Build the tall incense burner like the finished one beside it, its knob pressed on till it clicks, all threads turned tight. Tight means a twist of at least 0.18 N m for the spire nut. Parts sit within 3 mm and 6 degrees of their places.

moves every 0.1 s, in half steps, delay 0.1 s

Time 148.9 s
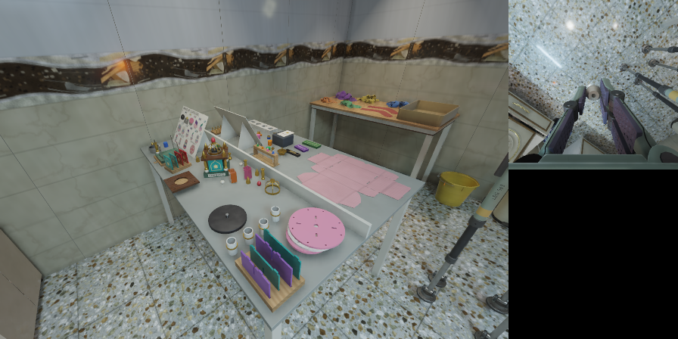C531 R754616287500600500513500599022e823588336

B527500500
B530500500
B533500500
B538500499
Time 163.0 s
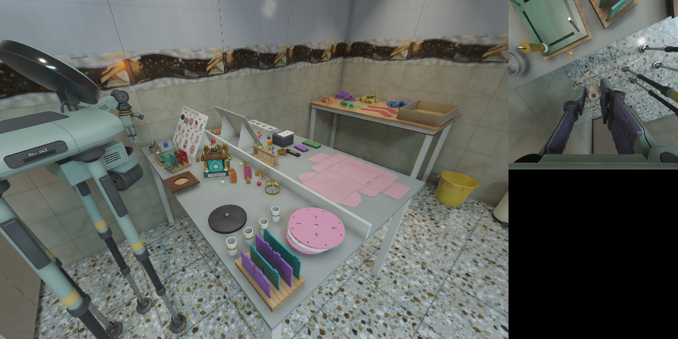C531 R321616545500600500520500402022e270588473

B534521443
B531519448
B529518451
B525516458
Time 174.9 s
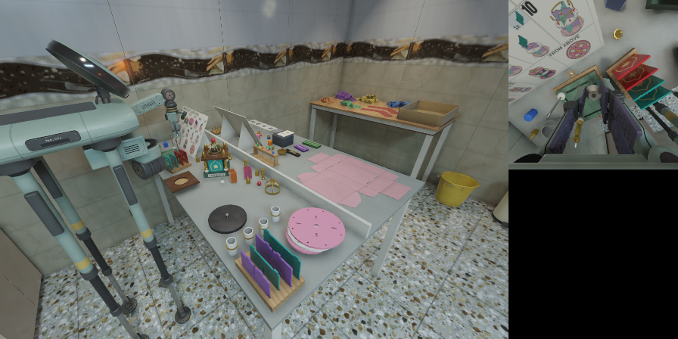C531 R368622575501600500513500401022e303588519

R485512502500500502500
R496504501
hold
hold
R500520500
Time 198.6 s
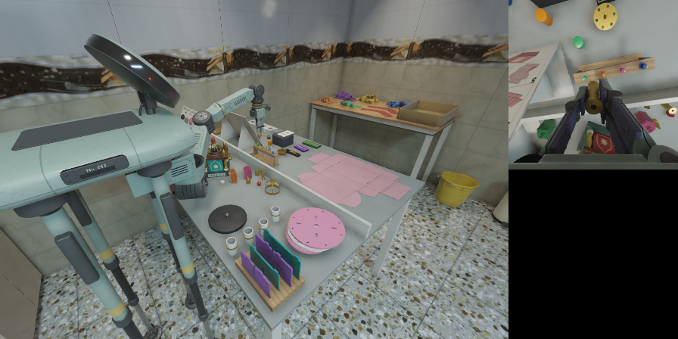C531 R499618565504600509543506410018e430584505

B457539499
B456541499
B456541500
B457540500
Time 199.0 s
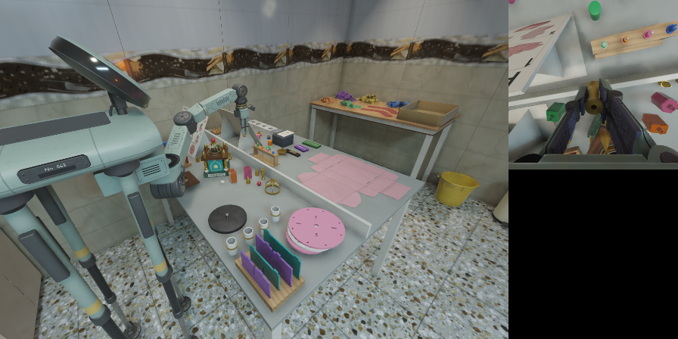C531 R478618567504600509543506410018e406584508

B459537500
B462534499
B466531500
B472526500
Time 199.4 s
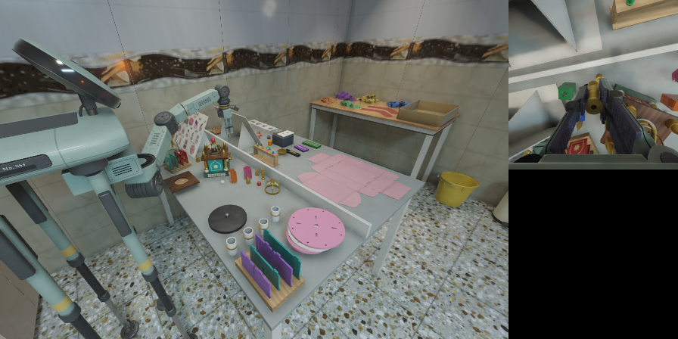C531 R451618569504600509543506410018e381584510

B479520500
B485514500
B492508500
hold
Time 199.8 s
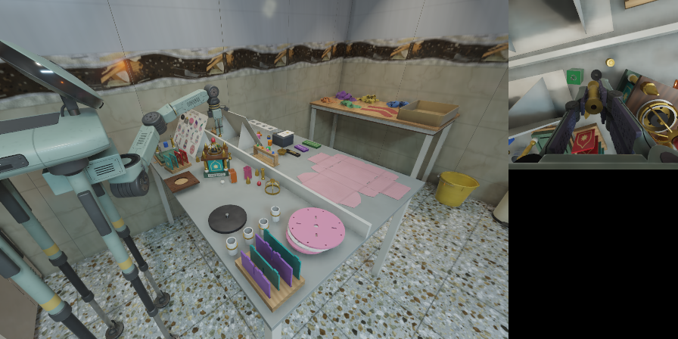C531 R437618571504600509543506410018e368584511

hold
hold
hold
hold
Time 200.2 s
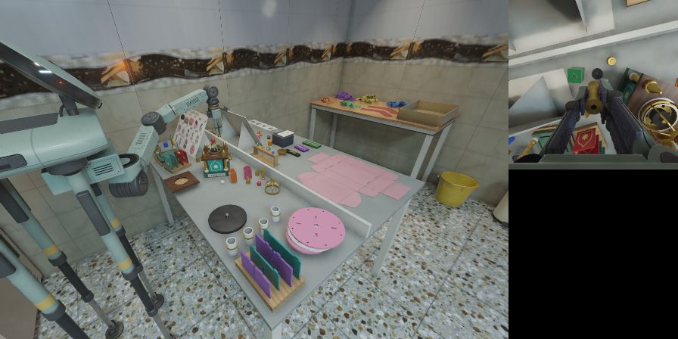C531 R437618571504600509543506410018e367584512

hold
hold
R454498503
R406498505498502501500
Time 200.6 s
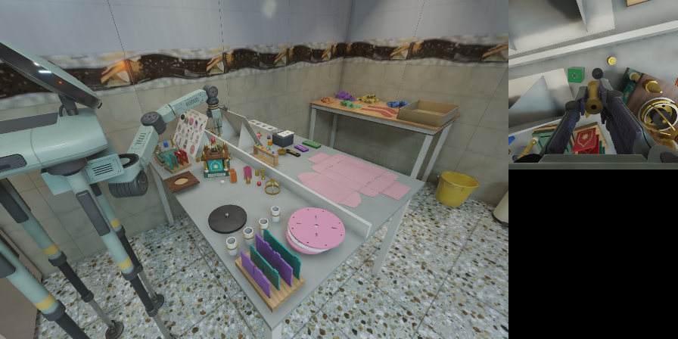C531 R436618571504600509542506410018e367584512

R385494506494502500500
R387496507493502502500
R389498507495502503500
R387498507495502503500
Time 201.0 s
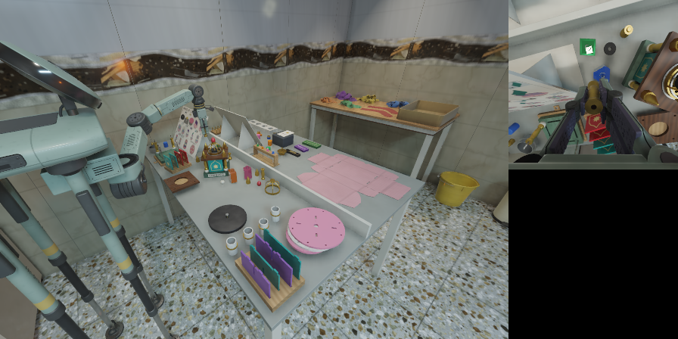C531 R412617573503600506541504409018e350583510

R387496505495502503500
R391496506496504501500
R389496505496504501500
R391498506495502503500
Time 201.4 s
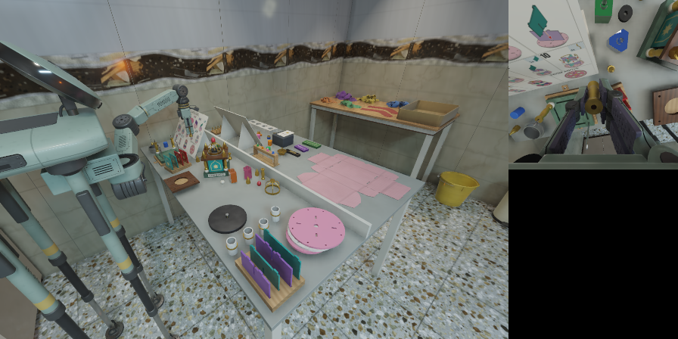C531 R387617574502600503539502408018e334584506

R402504506
R412508507497502503500
R441512504498502501500
R468514502
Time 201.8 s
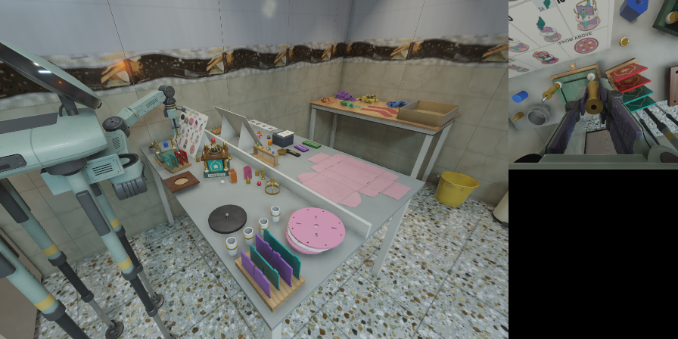C531 R367618576501600500538500407018e324585501

R487510501
R496502499
hold
R500498500
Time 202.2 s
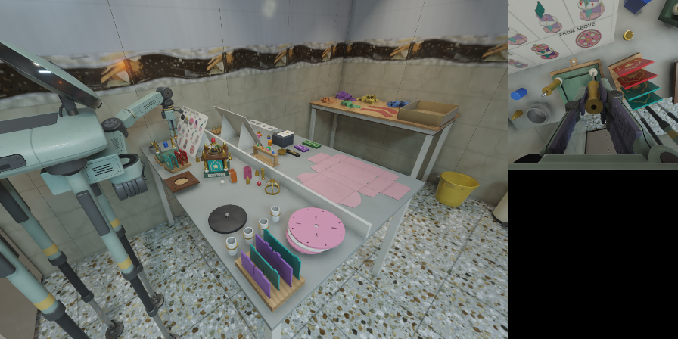C531 R364619576500600500537500407018e322586501

R500502500
R500516500
R500534502
R500548502
R502554500
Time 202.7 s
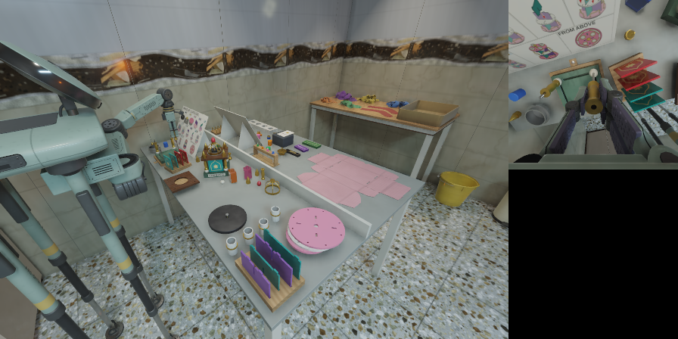C531 R364623576500600500538500407018e321588501

R502558500
R500564500
R500558500
R500550500
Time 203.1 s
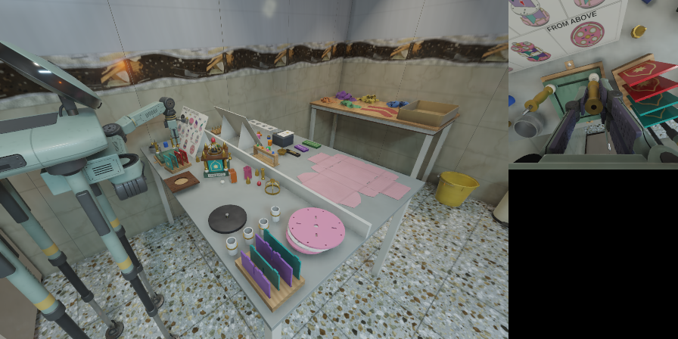C531 R364636576500600500538500407018e317594501

R500532500
R500518500
R500506500
hold
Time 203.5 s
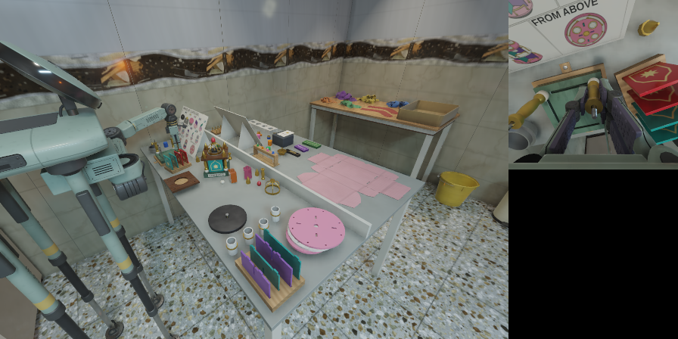C531 R364644576500600500537500407018e316598501

hold
hold
hold
R500498498
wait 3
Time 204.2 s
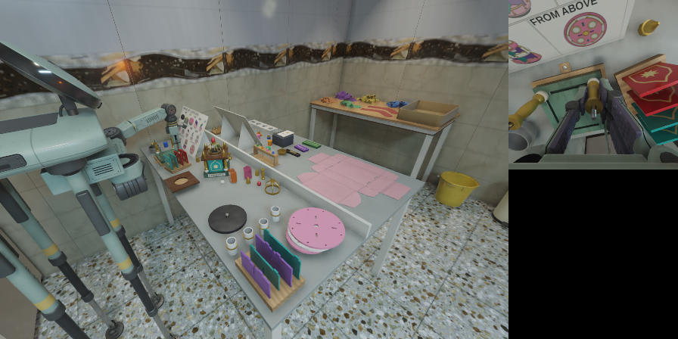C531 R364644576500600500537500407018e316598501

R500500500500500502516
hold
hold
hold
